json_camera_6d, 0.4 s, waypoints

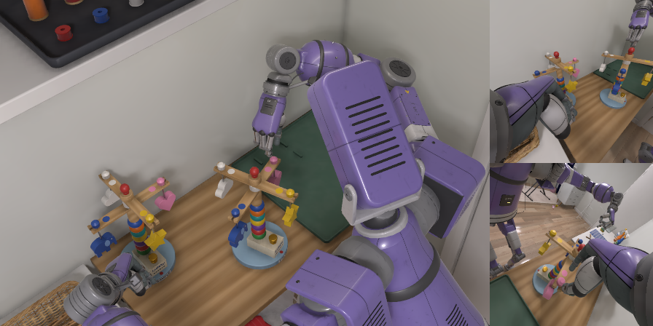R 71 -40 1472, 6 68 73, -43 68 -60, 17, tips 15 24 125, 16 69 125, 6 43 74, -10 40 66. L -203 255 1262, 52 45 73, 35 66 -66, 0, tips 21 -44 81, 18 -47 124, 6 -44 74, -10 -40 66. Base. Camera 1344, -6 -69 -72
{"right": {"position": [0.071, -0.040, 1.472], "rotation": [0.901, 0.277, -0.335, -0.430, 0.676, -0.598], "gripper": 0.017, "thumb": [0.015, 0.024, 0.125], "index": [0.016, 0.069, 0.125], "middle": [0.006, 0.043, 0.074], "ring": [-0.010, 0.040, 0.066]}, "left": {"position": [-0.203, 0.255, 1.262], "rotation": [0.779, -0.599, -0.185, 0.352, 0.663, -0.660], "gripper": 0.000, "thumb": [0.021, -0.044, 0.081], "index": [0.018, -0.047, 0.124], "middle": [0.006, -0.044, 0.074], "ring": [-0.010, -0.040, 0.066]}, "base": [0.000, 0.000, 0.000]}

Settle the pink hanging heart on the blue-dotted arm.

{"right": {"position": [0.071, -0.034, 1.477], "rotation": [0.901, 0.277, -0.334, -0.430, 0.675, -0.600], "gripper": 0.018, "thumb": [0.015, 0.024, 0.125], "index": [0.016, 0.069, 0.125], "middle": [0.006, 0.043, 0.074], "ring": [-0.010, 0.040, 0.066]}, "left": {"position": [-0.203, 0.255, 1.262], "rotation": [0.779, -0.599, -0.185, 0.352, 0.663, -0.660], "gripper": 0.000, "thumb": [0.021, -0.044, 0.081], "index": [0.017, -0.048, 0.124], "middle": [0.006, -0.044, 0.074], "ring": [-0.010, -0.040, 0.066]}, "base": [0.000, 0.000, 0.000]}
